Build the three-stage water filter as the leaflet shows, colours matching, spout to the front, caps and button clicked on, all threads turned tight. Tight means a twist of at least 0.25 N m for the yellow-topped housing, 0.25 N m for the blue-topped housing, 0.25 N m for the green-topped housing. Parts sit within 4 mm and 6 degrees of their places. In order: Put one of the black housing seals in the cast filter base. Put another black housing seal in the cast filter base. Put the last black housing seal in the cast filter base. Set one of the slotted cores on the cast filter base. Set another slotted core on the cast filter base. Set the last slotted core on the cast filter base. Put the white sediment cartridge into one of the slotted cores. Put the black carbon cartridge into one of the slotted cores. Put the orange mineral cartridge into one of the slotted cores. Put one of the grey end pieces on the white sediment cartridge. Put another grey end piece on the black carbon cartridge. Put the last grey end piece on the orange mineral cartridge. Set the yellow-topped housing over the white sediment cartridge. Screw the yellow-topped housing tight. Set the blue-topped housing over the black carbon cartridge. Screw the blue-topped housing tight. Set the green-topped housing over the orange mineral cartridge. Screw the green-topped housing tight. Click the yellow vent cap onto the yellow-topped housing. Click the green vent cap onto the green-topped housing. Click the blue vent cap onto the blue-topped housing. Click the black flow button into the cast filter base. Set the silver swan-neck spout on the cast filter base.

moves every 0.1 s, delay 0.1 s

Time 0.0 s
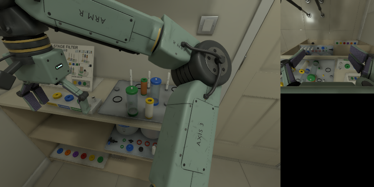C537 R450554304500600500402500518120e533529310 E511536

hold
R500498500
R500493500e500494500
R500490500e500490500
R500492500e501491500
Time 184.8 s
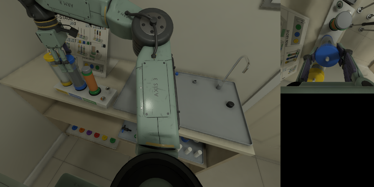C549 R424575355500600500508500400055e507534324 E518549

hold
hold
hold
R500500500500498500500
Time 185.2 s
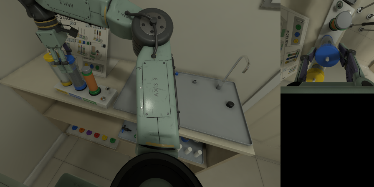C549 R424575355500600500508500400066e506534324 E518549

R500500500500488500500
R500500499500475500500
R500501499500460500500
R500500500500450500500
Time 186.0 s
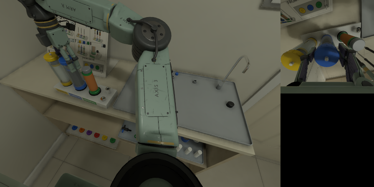C549 R424575355500600500588500453066e506539326 E518549

R500500500500444500500
R499500500500443500500
R500501500500444500500e497513505
R500500500500444500500
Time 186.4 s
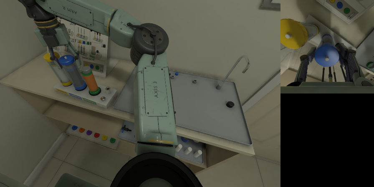C549 R424575355500600500595500530066e505543328 E518549

R500500500500443500500e500500500
R500500500500443500500
R500500500500445500500
R500500500500444500500e499502501
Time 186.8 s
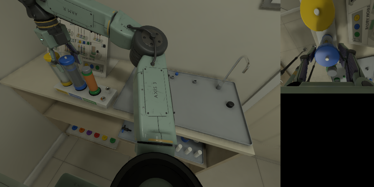C549 R424575355500600500545500589066e505545329 E518549

R500500500500443500500e501495498
R500500499500444500500
R500500500500444500500
R500500500500444500500e500500500
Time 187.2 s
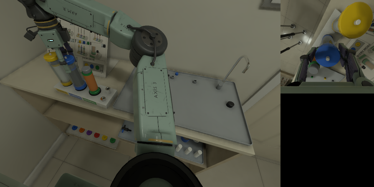C549 R424575355500600500468500595066e505545329 E518549

R500500500500444500500e502495498
R500500500500444500500
R500500500500444500500
R500500500500444500500e499499500
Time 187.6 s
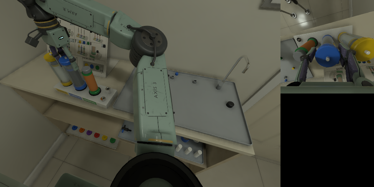C549 R424575355500600500415500552066e505545329 E518549

R500500500500444500500
R500500500500444500500
R500501500500445500500e501501500
R500500500500445500500e501494498
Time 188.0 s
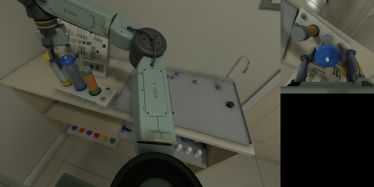C549 R424575355500600500403500476066e504546329 E518549

R500499500500451500500
R500499500500459500500
R500501501500474500500
hold
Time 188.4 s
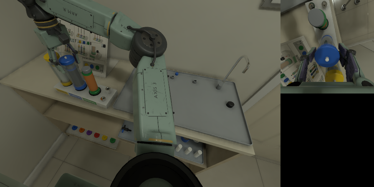C549 R424575355500600500445500417066e505545329 E518549

hold
R500500500500500500481
R500500500
hold
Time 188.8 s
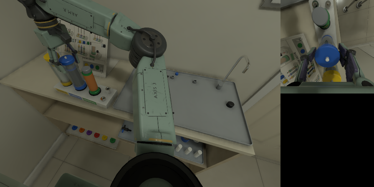C549 R424575355500600500449500414065e505546329 E518549

hold
hold
hold
hold
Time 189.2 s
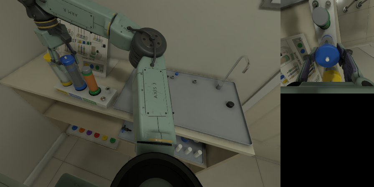C549 R424575355500600500449500414055e504546329 E518549

hold
R500500500500512500500
R500500500500525500500
R500500500500537500500
R500500500500545500500
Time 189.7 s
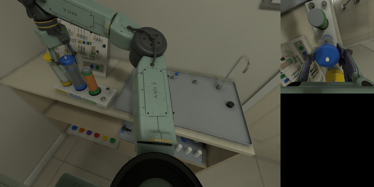C549 R424575355500600500435500424055e505545329 E518549

R500500500500550500500
R500500500500555500500
R500500500500556500500
R500500500500555500500
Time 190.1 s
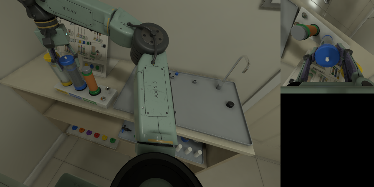C549 R424576355500600500402500483055e506542328 E518549

R500500500500556500500e501486494
R500500500500556500500
R501500500500556500500
R501500500500555499500e500494497
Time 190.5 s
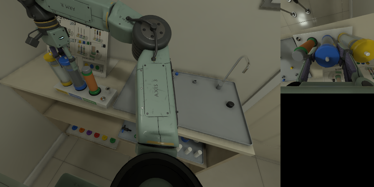C549 R424576355500600500418500558055e506537326 E518549

R501500500500556499500e500498499
R501500500500556499500
R501500500500556499500e499501500
R501500500500557499500
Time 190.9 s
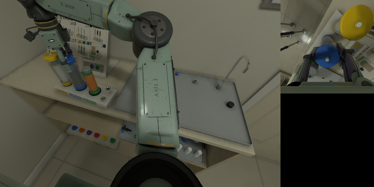C549 R423576355500600500482500598055e507535324 E518549

R501500500500556500500e500503502
R501500499500556500500e500503502
R501500499499556500500
R501500499499556500500e500501500
